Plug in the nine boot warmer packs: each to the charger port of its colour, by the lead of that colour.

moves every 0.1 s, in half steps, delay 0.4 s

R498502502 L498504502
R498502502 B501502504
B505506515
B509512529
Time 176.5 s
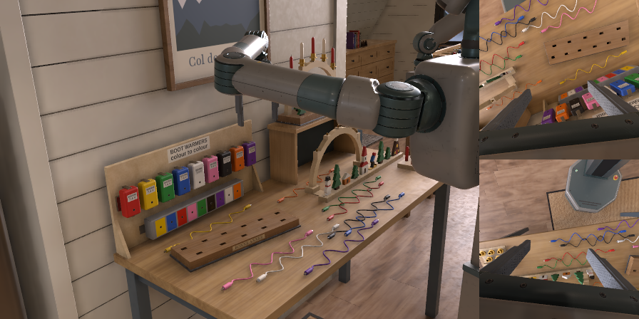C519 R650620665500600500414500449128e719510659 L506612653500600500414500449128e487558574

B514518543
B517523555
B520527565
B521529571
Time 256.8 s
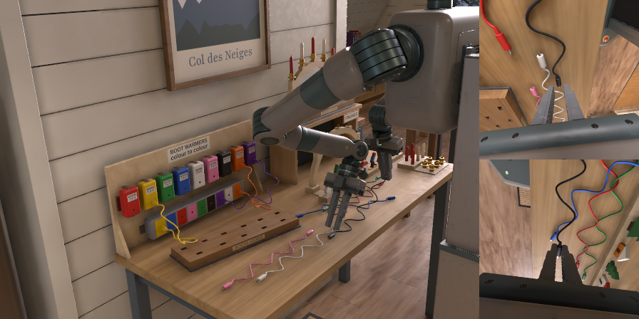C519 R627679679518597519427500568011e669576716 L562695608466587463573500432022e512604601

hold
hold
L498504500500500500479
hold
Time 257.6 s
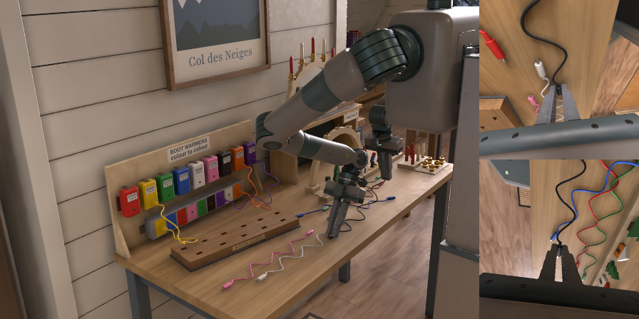C519 R627679679518597519427500568011e669576716 L562700608466587463573500432012e514606600

R487484508500494500500 L498484500500502500500
R473466518500484500500 L496460499500506500500
R457444530500474500500 L493432503500516500500
R447432535500464498500 L492418503500524500500
R441424532500460498500e484428516 L487410506500534500500
R436422525500456498500 L479408509498542500500
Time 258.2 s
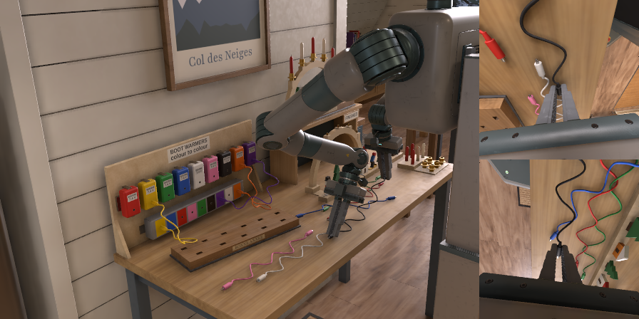C519 R625677680517597519424500565011e668574717 L562697608465587464572500431012e513605601

R429422516500456500500 L468408514498546500500e490414545
R422422507500456500500 L457410518498546502500e488388553
R414420496500456500500 L442410524500546502500e481376546
R407418487500454500500 L429412528500546502500
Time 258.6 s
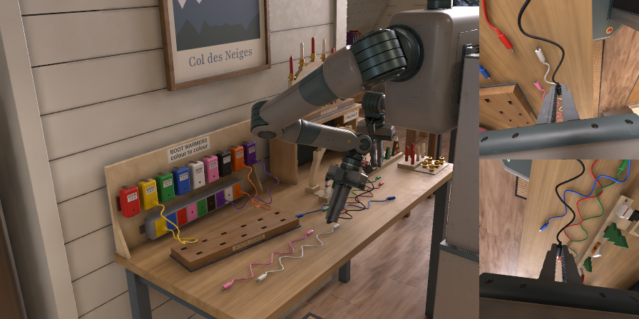C519 R616664685512597522412500547011e664564719 L561682609460587471558500419012e510596605

R398418476500454500500 L419412533498546500500
R396418465500456500500 L412412536498546500500
R395418459500456500500 L408414539498544500500
R395420455500456500500e423432485 L406416539500544500500
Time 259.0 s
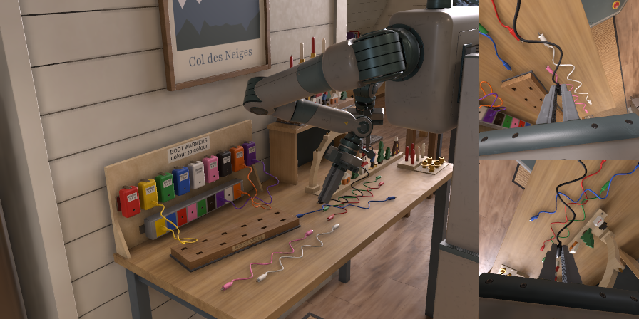C519 R603650685506597525402500522011e654553720 L552666612453587484534501406012e505576611

R398420453500456500500 L406416539500544500500
R398420449500456500500 L404416537500544500500
R399422445500456500500 L404416535500544500500e440400421
R397422443500456500500 L405416531500544502500e438400408
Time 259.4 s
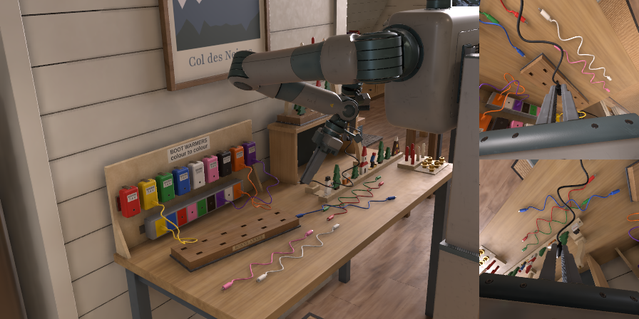C519 R585636679499597526400500495011e638543719 L537651619451587496507500400012e494557606

R397424441500454500500 L406414523500546500500e446402395
R399426439500456500500 L409414515500546500500e451396386
R400426437500456500500 L414412506500544500500e457400375
R402428436500458500500 L422410497502544500500e466406366
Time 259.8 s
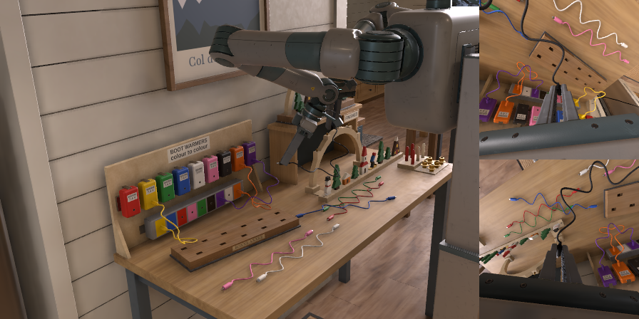C519 R568621670492597525405500469011e624532713 L521636625451587509481500402012e482538592

R404432438500460500500 L429412486502540500500
R411438443500464502500 L438418479500538500500
R422448451498468502500 L449430477500532502500
R433458458498474502500 L458442480500526500500
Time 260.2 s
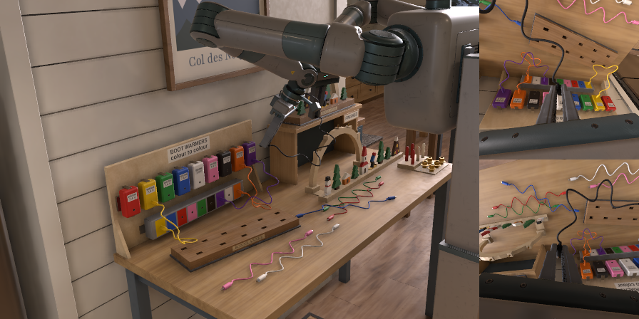C519 R551608659487597522416501445011e611523706 L507620626456587522455500411012e474522569

R450470469500482500500 L470456484500518500500
R463480479500486500500 L477470489500512500500
R477490489 L485484494
L490494499500504500500
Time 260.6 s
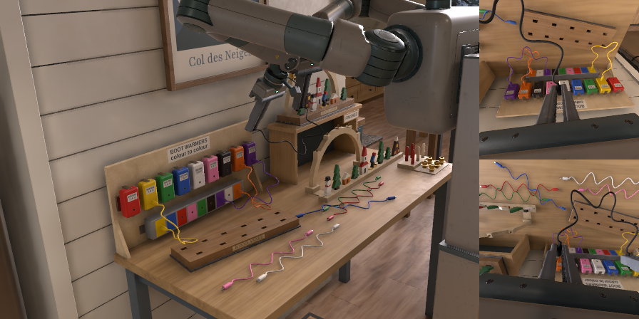C519 R538598649482597518429500430011e603518699 L498606622461586532438500422012e471513546

hold
hold
R496502499
hold
